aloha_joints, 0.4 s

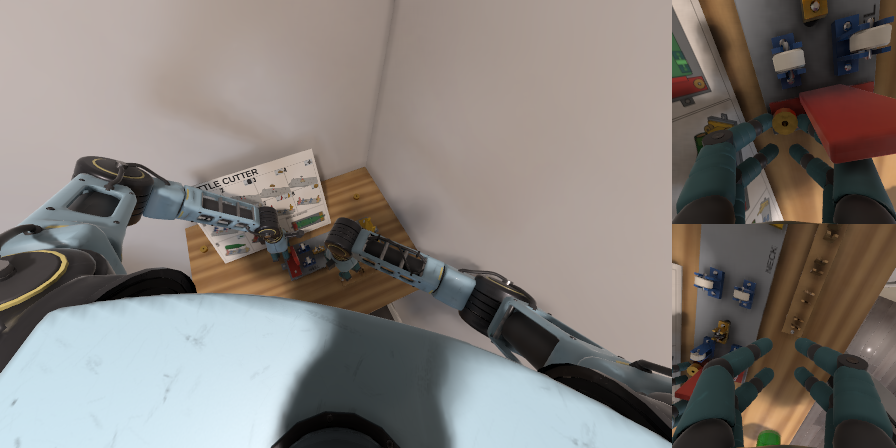R joints 31 9 -79 91 32 -89 -159, 307 41 130, 0 0 -100, -57 -82 0, 22, tips 19 -19 131, 19 19 131, -19 19 131, -19 -19 131. L joints 59 47 -120 91 -122 42 -93, 342 263 37, -1 0 -100, -92 -39 1, 21, tips 18 20 131, 19 -18 131, -19 -14 130, -19 14 130. Torso joints 944. Base. Camera 114 15 804, 44 10 -90, 22 -98 0
[1.037, 0.827, -2.096, 1.583, -2.132, 0.728, -1.625, 0.19, 0.018, 0.020, 0.131, 0.019, -0.018, 0.131, -0.019, -0.014, 0.130, -0.019, 0.014, 0.130, 0.549, 0.158, -1.378, 1.587, 0.563, -1.550, -2.774, 0.20, 0.019, -0.019, 0.131, 0.019, 0.019, 0.131, -0.019, 0.019, 0.131, -0.019, -0.019, 0.131, 0.944, 0.000, 0.000, 0.000]

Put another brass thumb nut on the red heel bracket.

[1.097, 0.792, -2.175, 1.560, -2.086, 0.690, -2.048, 0.05, 0.018, 0.014, 0.129, 0.019, -0.009, 0.129, -0.019, -0.011, 0.129, -0.019, 0.012, 0.129, 0.549, 0.158, -1.378, 1.588, 0.563, -1.550, -2.774, 0.20, 0.019, -0.019, 0.131, 0.019, 0.019, 0.131, -0.019, 0.019, 0.131, -0.019, -0.019, 0.131, 0.944, 0.000, 0.000, 0.000]
